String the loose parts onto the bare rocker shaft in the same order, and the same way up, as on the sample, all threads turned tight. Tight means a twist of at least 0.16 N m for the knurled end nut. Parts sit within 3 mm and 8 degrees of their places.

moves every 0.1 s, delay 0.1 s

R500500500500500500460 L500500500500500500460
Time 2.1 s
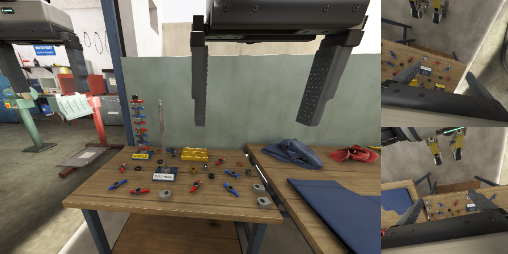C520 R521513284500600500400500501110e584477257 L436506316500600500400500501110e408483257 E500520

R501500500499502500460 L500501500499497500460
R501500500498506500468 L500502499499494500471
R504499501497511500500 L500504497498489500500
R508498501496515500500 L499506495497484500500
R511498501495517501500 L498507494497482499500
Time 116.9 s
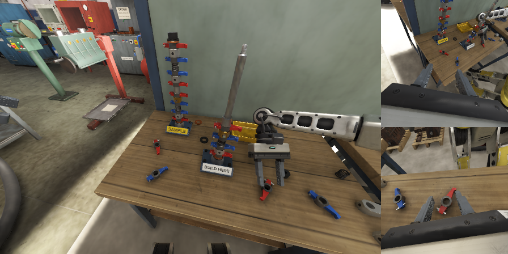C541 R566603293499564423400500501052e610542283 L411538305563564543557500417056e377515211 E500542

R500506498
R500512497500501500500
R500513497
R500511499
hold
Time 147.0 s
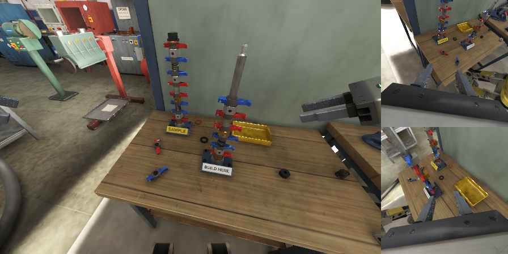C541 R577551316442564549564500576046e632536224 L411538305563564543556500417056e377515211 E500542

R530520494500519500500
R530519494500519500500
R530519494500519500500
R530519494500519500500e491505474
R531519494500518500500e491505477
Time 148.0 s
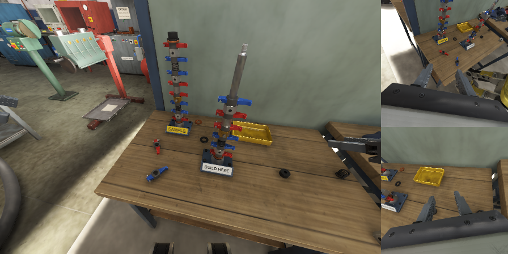C541 R611572310488564576599500515046e623542196 L411538305563564543556500417056e377515211 E500542

R533522494500519500500e495505493
R532523495500519500500e497506496
R532526496500519500500e498510500
R532529498500519500500e499516504
R530534502500518500500
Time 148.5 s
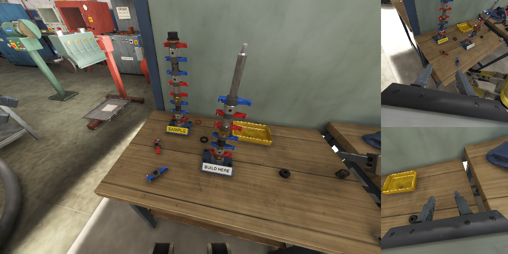C541 R629584306516564575598500479046e621545193 L411538305563564543556500417056e377515211 E500542

R526537505500517500500
R518531506500513500500
R510522506500508499500
R504511504
R501503501
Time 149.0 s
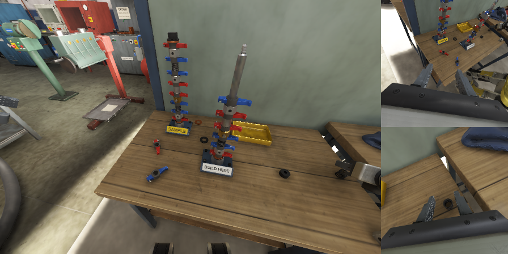C541 R640602309535564569589500454046e622554200 L411538305563564543557500417056e377515211 E500542

hold
hold
R500508498
R500516495
R501517496
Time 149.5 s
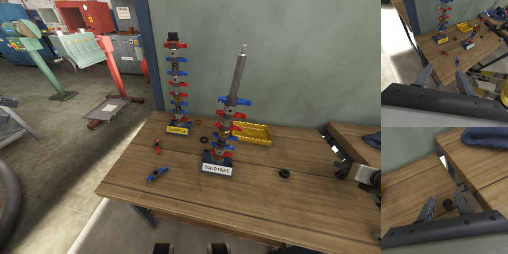C541 R641604308535564568589500454046e622555200 L411538305563564543557500418056e377515211 E500542

R500515498
R500509499
R500503500
hold
R500500500499500501460
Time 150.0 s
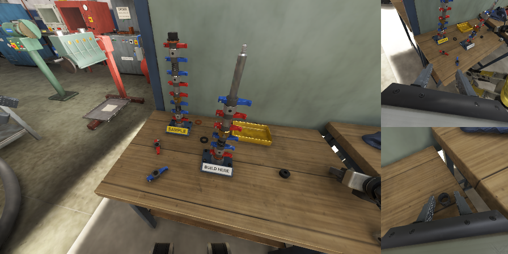C541 R641610307536564568589500454046e621557200 L411538305563564543557500417056e377515211 E500542

R500500500500500501460
R500500500500500500460
R500500500500500500490
R500498500500500500490
R499489500500500500490
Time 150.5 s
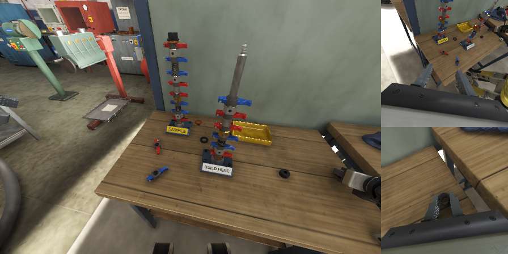C541 R641610307535564568589500454024e621557200 L411538305563564543557500417056e377515211 E500542

R498477501500499500500
R493464503500498500500
R488454505500498500500e503489499
R481452508500497500500e504492504
R477454511500496500500e506493510
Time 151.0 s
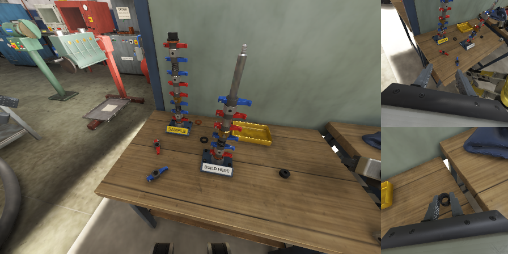C541 R637592309533564569590501456024e622552199 L411538305563564543557500418056e377515211 E500542

R473457513500496500500e508494516
R470458514500496500500
R468461514500496500500
R466463514500495500500
R464463515500495500500
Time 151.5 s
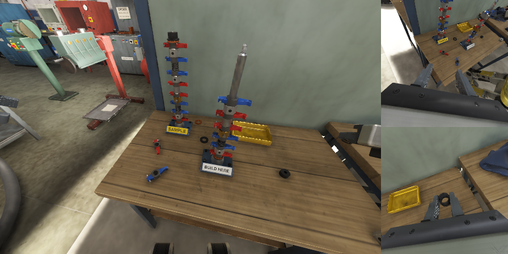C541 R621569316528565571593500464024e627547208 L411538305563564543557500418056e377515211 E500542

R463464515500494500500
R462465514500494500500
R462464512501494500500
R461465509501493500500
R460465507501493500500
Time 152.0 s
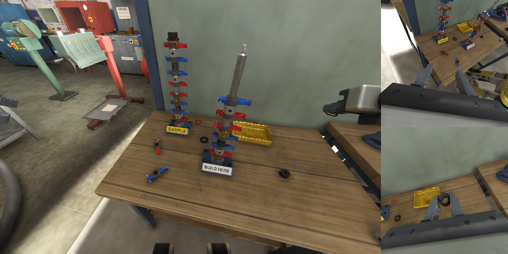C541 R600549324520564574597500474024e632536227 L411538305563564543557500418056e377515211 E500542

R459466504501493500500
R459466501500492500500
R459466497500493500500e493470527
R458467495500493500500e489465525
R458468493500494500500
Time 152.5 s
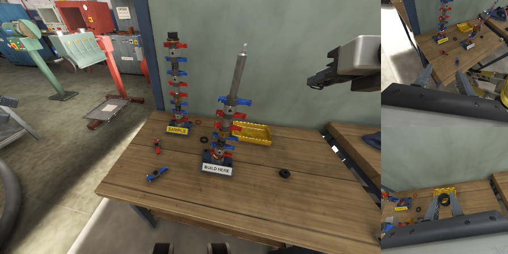C541 R577530324510563577599500488024e630522244 L411538305563564543557500418056e377515211 E500542

R458469492500494500500
R457470492500494500500
R456471492500494500500
R454473494499494500500e474465519
R453476496499494500500e471466518
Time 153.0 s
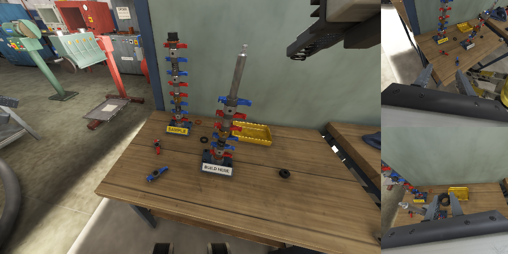C541 R553514320501564577600500499024e620503258 L411538305563564543557500418056e377515211 E500542

R452482501500494500500e469471519
R454489506500495501500e469476520
R465497508500497501500
R478502508500498500500
R490503505
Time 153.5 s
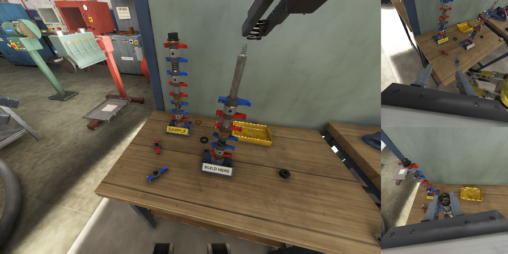C541 R531508322495565576600500507024e604488268 L411538305563564543557500417056e377515211 E500542

hold
hold
hold
R500505501
R500511500
R500514500
